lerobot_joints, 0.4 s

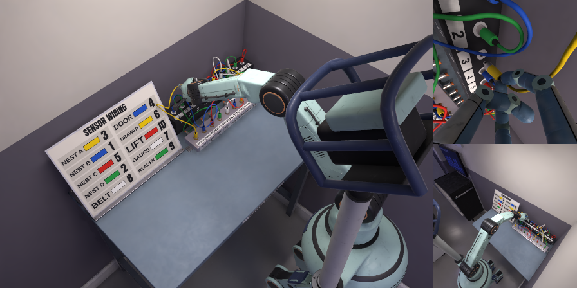R joints -6 41 80 -71 29 94, 735 -28 154, 64 -37 -67, 59 -32 74, 13, tips 0 28 100, 7 -2 141, -8 -2 142. Torso joints 287. Base. Camera -89 673 1240, 41 -43 -80, -72 -70 0
{"j1.pos": -6.4, "j2.pos": 40.9, "j3.pos": 80.0, "j4.pos": -71.2, "j5.pos": 28.5, "j6.pos": 93.7, "grip.pos": 9, "thumb_x.pos": 0.0, "thumb_y.pos": 27.9, "thumb_z.pos": 100.4, "index_x.pos": 7.4, "index_y.pos": -1.5, "index_z.pos": 141.0, "middle_x.pos": -7.7, "middle_y.pos": -2.3, "middle_z.pos": 141.8, "t1.pos": 286.8, "forward.pos": 0.0, "left.pos": 0.0, "turn_left.pos": 0.0}

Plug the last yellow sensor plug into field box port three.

{"j1.pos": -6.4, "j2.pos": 40.9, "j3.pos": 80.0, "j4.pos": -71.2, "j5.pos": 28.5, "j6.pos": 93.7, "grip.pos": 9, "thumb_x.pos": 0.0, "thumb_y.pos": 28.2, "thumb_z.pos": 101.8, "index_x.pos": -6.6, "index_y.pos": -2.5, "index_z.pos": 133.0, "middle_x.pos": 7.3, "middle_y.pos": -2.3, "middle_z.pos": 133.8, "t1.pos": 286.8, "forward.pos": 0.0, "left.pos": 0.0, "turn_left.pos": 0.0}
